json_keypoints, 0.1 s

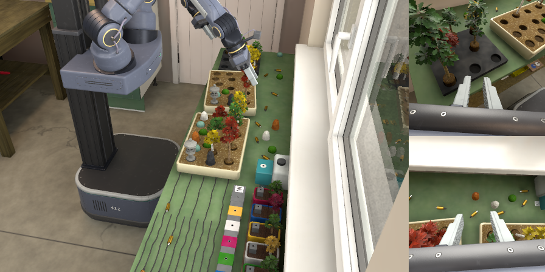R 597 -134 207, 53 -4 -85, 8 -99 10, 46. L 341 435 118, 65 -42 -64, -54 -84 0, 20. Base. Camera 676 -1444 917, -16 78 -60, 98 20 1
{"right": {"points": [533.9, -128.8, 308.3, 594.7, -101.3, 203.4, 600.2, -166.2, 210.0]}, "left": {"points": [263.1, 485.0, 194.6, 330.1, 417.9, 118.2, 351.9, 451.9, 118.3]}, "base": [0.0, 0.0, 0.000]}

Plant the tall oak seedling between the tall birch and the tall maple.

{"right": {"points": [585.3, -127.4, 286.7, 639.4, -101.8, 177.7, 638.0, -167.2, 181.3]}, "left": {"points": [261.0, 542.0, 179.3, 325.5, 464.5, 111.2, 350.8, 496.0, 111.3]}, "base": [0.0, -0.1, 0.000]}
